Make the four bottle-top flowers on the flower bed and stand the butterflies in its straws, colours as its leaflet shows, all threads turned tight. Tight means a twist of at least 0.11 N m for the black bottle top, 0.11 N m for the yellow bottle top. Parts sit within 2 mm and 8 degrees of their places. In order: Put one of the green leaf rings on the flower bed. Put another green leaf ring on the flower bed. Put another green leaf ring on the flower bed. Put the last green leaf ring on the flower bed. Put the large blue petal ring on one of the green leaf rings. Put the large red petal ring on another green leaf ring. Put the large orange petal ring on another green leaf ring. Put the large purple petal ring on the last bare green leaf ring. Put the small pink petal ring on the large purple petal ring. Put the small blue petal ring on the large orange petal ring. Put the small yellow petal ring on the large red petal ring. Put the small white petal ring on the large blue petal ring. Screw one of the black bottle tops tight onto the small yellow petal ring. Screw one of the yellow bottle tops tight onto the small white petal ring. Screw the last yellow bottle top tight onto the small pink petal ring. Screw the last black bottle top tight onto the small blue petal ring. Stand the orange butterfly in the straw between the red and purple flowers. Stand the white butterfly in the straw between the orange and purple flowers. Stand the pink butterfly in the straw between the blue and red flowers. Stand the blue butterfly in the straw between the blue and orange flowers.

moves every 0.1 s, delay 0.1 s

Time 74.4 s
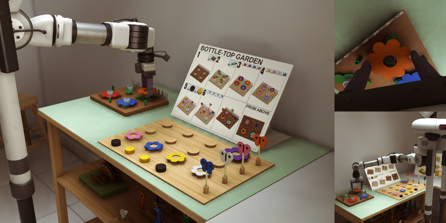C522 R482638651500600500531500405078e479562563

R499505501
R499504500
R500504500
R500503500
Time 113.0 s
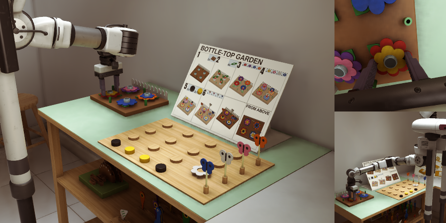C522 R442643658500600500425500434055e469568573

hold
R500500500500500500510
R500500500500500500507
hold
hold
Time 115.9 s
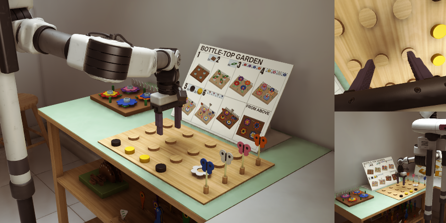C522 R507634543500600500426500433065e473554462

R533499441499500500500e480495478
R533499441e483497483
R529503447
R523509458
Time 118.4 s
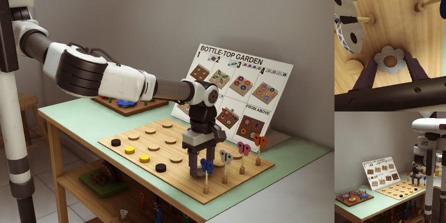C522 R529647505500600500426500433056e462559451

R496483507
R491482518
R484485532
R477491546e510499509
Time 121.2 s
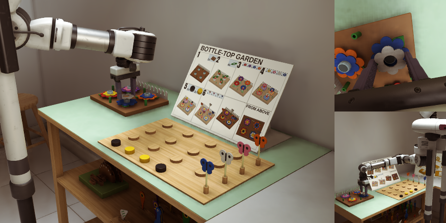C522 R462638634500600500424500435056e485566548

R500501500
R500504500500499500500
R501505501
R501504501
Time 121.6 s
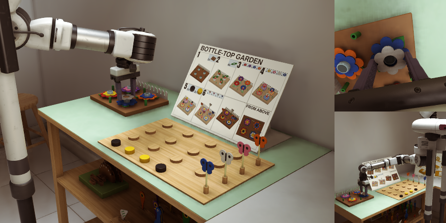C522 R462639634500600500425500434056e485566548

R500504500
R500504500
R500503500
R500504500
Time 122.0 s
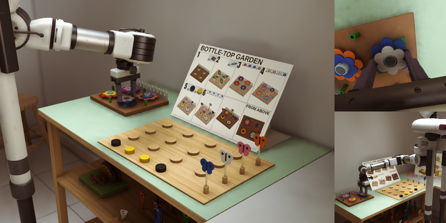C522 R462640635500600500425500434056e484567548

R500504500
R500504500
R500504500
hold
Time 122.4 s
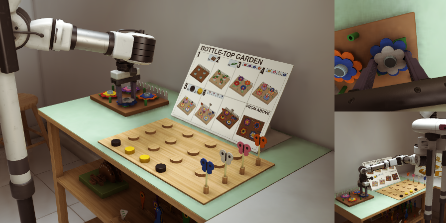C522 R462642635500600500425500434056e484568548

hold
hold
R500500500500500500510
R500500500500500500507
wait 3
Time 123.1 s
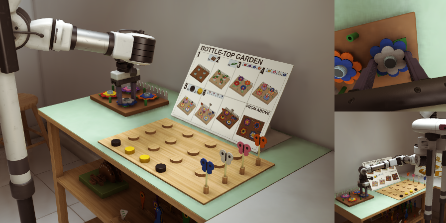C522 R462642635500600500425500434058e484568548

hold
R500496499
R500489499
R502483493
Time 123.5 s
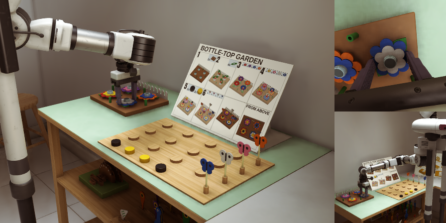C522 R462642634500600500425500434063e484568548

R505482482500498500500
R510486467500496500500
R515494451500495500500
R518499441500495500479e511498440
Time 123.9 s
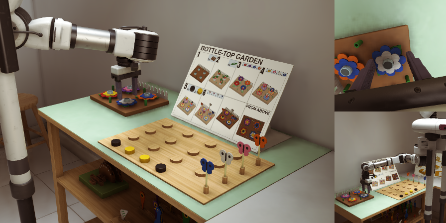C522 R464635627500600500427500432063e488564540

R519500437499494500500e507497435
R519500435499494500500e502494434
R519500434499494500500e497491432
R519500434499493501500e491492433
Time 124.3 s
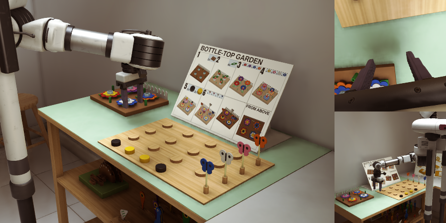C522 R472634600501600501433501426063e491562512

R520500435499493501500
R520500435499494500500
R519500434499494500500
R519500435499494500500
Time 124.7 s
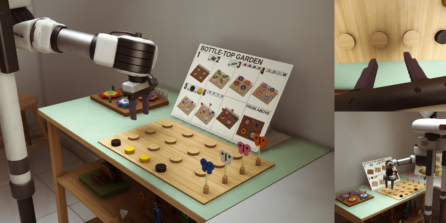C522 R481634572500600501440501420046e485557483

R519500435499494500500e466488444
R519499435499493500500
R519499435499493501500
R519500435499494501500
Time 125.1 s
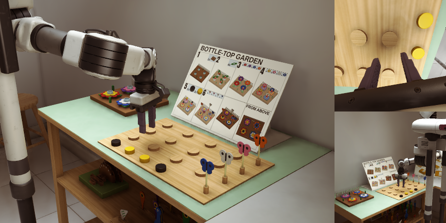C522 R489634544501600501448501414042e470551458

R519500436499494500500
R517503443499494500500e466494473
R513509454500496500500e474501481
R508514470500497500500
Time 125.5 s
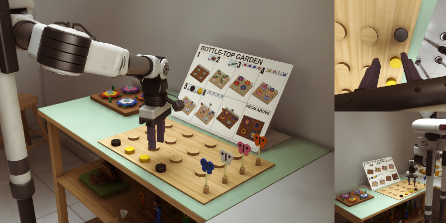C522 R497634518500600500457501410042e454546443

R504516485
R501513496
R501506500
hold
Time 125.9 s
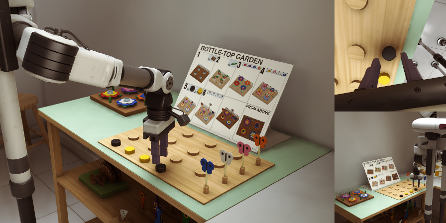C522 R499640509500600501459501409042e450548441

hold
hold
hold
R500506500499500500500
R501513501
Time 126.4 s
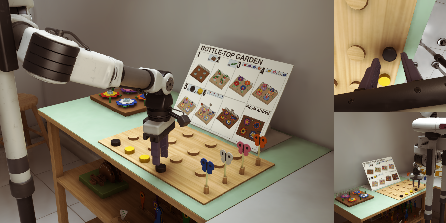C522 R500641509500600500459501409042e450548441

R501516501
R501514500
R500509500
R500504500500500500486
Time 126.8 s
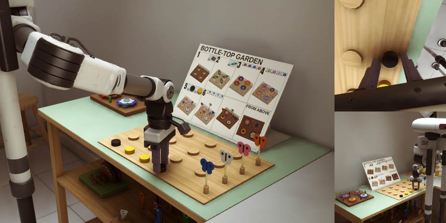C522 R500647510500600500459500409042e452551442

hold
hold
hold
hold
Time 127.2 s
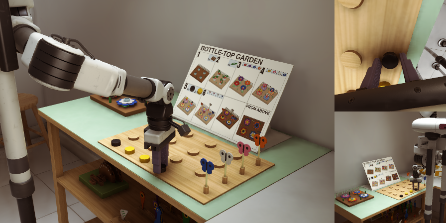C522 R500648510500600500459500409031e452552442

hold
R500499500
R500493500500500500497
R499486503500499500497
R495482513500496500500
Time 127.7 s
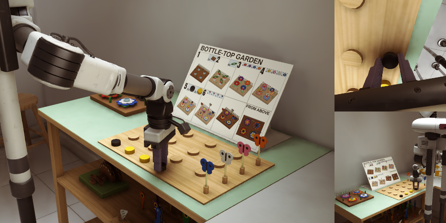C522 R500646510500600500459500409030e452551442

R490482525500492500500e509496506
R485487541500487500500
R480493554500482500500
R477496561500480500500
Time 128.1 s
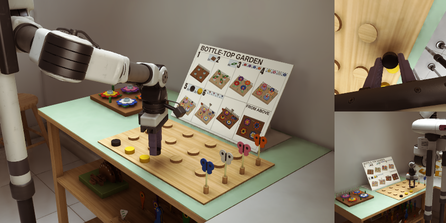C522 R495639523500600500474500404030e456549445

R476497562500480501500
R476496563500479501500e538510543
R476496563500479500500
R476496563500479500500
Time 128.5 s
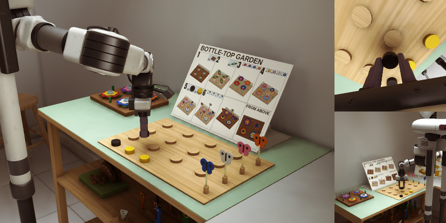C522 R484637550500600499505499400030e473550462

R476496563501479500500
R476496563501480500500
R476496563500480500500e521509566
R475495563500479500500
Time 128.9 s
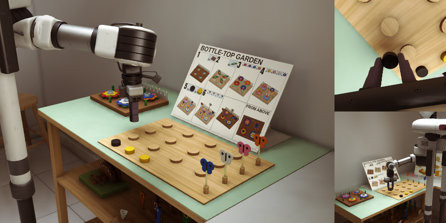C522 R474635577500600500535499406030e487553487

R475496563500479500500
R476496563501479500500
R476495563501479500500
R476495563501480500500e494503564
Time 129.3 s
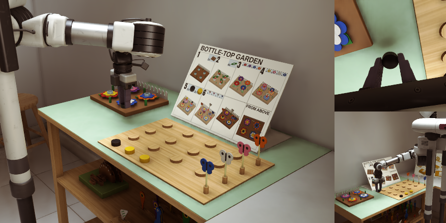C522 R463634604500600499563499422030e492555518

R475495562500480500500e488505565
R476495562500479500500
R476495563501479500500
R477495562501480500500
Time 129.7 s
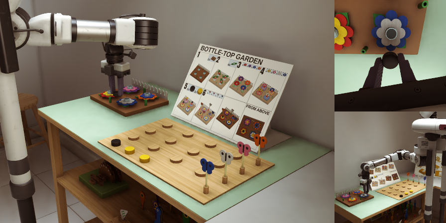C522 R452632631500600499584500446030e487556546

R477496559500481500500
R481502550501484499500
R487509537501488499500
R494514521501493500500
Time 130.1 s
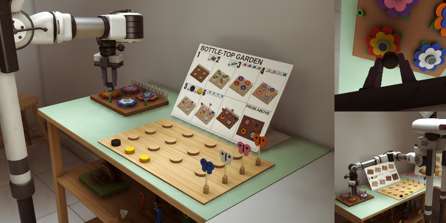C522 R442632654500600499595500469030e475556570

R499515508501497500500
R501510501
R501503500
hold
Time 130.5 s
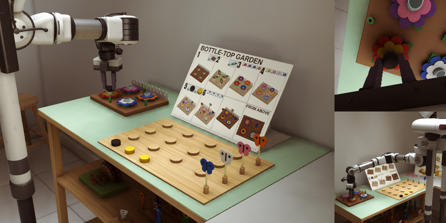C522 R441637658500600500597500474030e470559575

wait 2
R501501500
R501502499
R501504499
R500504500
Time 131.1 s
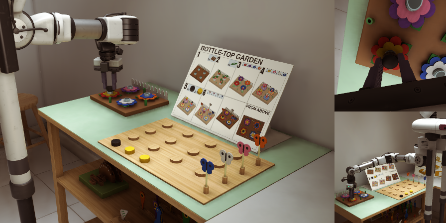C522 R442637658500600500596500474030e471559575

R500504500
R500504500
R500504500
R500503500
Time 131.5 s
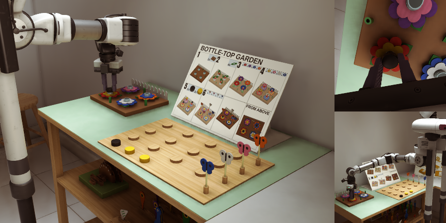C522 R442639658500600500596500474030e470560575

hold
hold
hold
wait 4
R501500500500522500500
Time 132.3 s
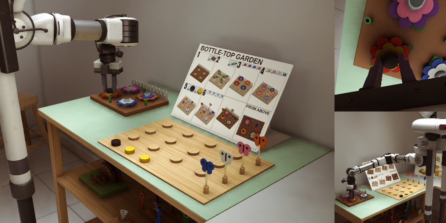C522 R442640658500600500597500474030e470560575

R501500500501543500500
R501500500501551500500
R500500500501552500500
R500500500501552501500
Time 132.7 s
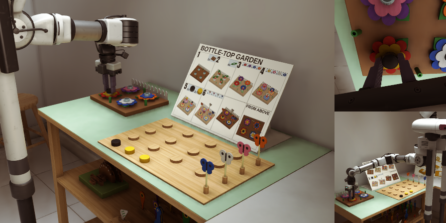C522 R442640658500600500572500430030e470561575

R500500500501552501500
R501500500501552501500
R501500500501552500500e500507498
R501500500501552500500
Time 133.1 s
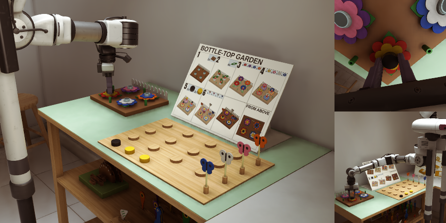C522 R442640658500600500502500400030e470562574

R501500500501551500500
R501500500502551500500
R501500500502552500500
R500500500501552500500
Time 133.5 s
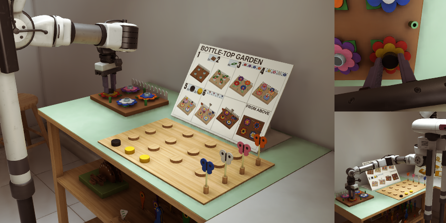C522 R442640658500600500431500427030e470565574

R501500500501552500500
R500500500501552500500
R500500500501552500500
R500500499501551500500e499509498
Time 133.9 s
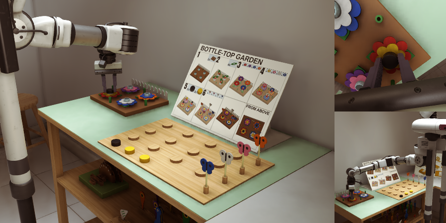C522 R442640658500600500400500497030e470567573

R500500499501551501500
R500500500501552501500
R500501500501552501500
R500501500501552500500
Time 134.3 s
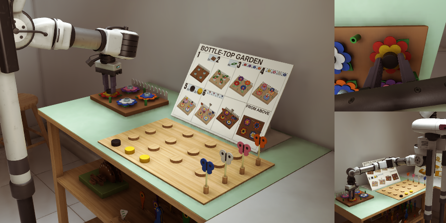C522 R442640658500600500427500568030e469570573

R500501500501552501500
R500501500501551501500
R500501500501551501500
R500501500501552500500
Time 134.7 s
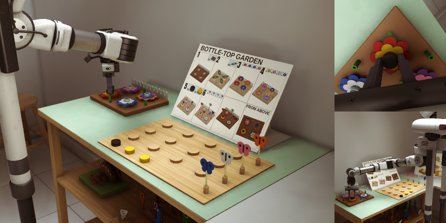C522 R442640658500600500495500600030e469573572

R500501500501549500508
R500500500501530500500
R500500500500511500500
hold
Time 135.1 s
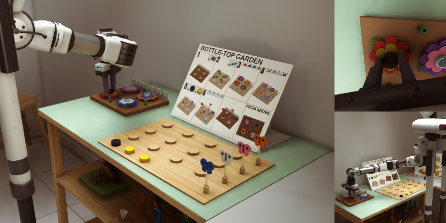C522 R442640658500600500557500582030e468576572

hold
hold
R500500500500496500500
R500500500500476500500e501500499
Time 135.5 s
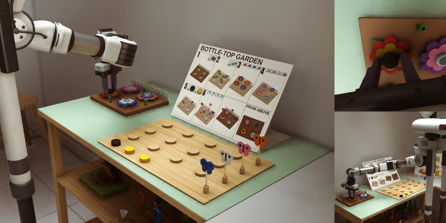C522 R442640658500600500558500581038e468576572

R500500500500456500500
R500500500499447500500
R500500500499445499500
R500500500499445500500
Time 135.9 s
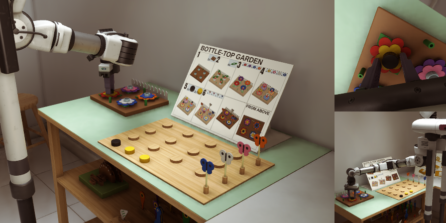C522 R442640658500600500507500600038e468574572

R500500500499445500500
R500500500500445500500
R500500500500445500500
R500500500499445499500
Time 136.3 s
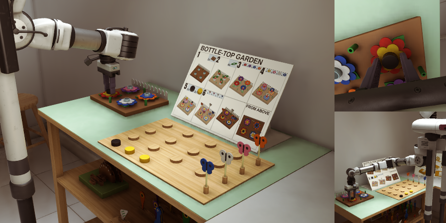C522 R442641658500600500431500573038e469570573

R500500500499444499500
R500499500499444500500e501496500
R500500500499445500500
R501500500499445500500
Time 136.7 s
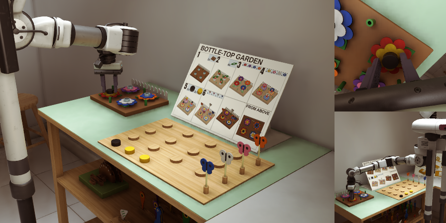C522 R442640658500600500400500498038e470567573

R500500500499445500500
R500500500500445500500
R500500500500445499500
R500500500499445499500
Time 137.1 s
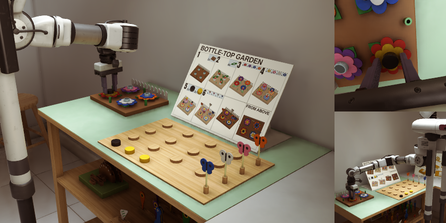C522 R442641658500600500434500425038e470564574

R500499501499445500500
R500500500499445500500
R500500500499445499500e500500499
R500500500499445499500
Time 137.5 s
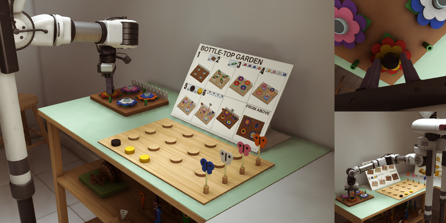C522 R442640658500600500511500401038e470562574

R500500500499445500500
R500500500499445500500
R500500500499448500500
R500500500500468500500
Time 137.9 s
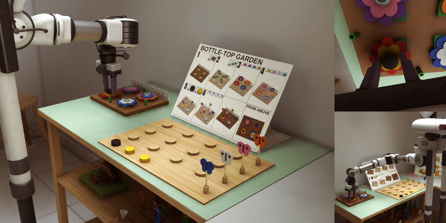C522 R442640658500600500580500441038e470561575

R500500500500489500500
hold
R500500500500500500489
hold
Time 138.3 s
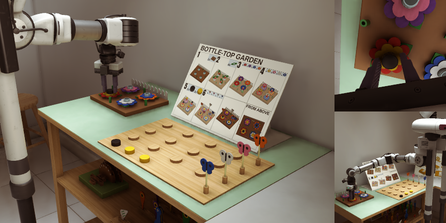C522 R442640658500600500594500466038e470560575

hold
hold
hold
hold
R500500500500504499500
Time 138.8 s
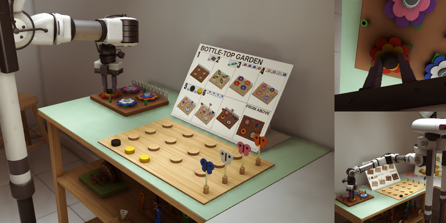C522 R442640658500600500594501466030e470560575

R500500500500523500500
R500500500500543500500
R500500500501553500500
R500500500501555501500
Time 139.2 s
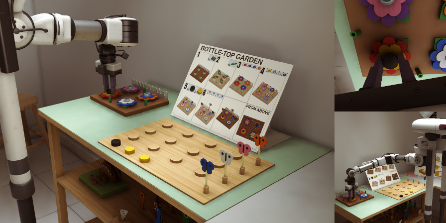C522 R442640658500600500571500430030e470561575

R500500500501555501500e500507498
R500500500501555501500
R500500500501556501500
R500500500501556500500
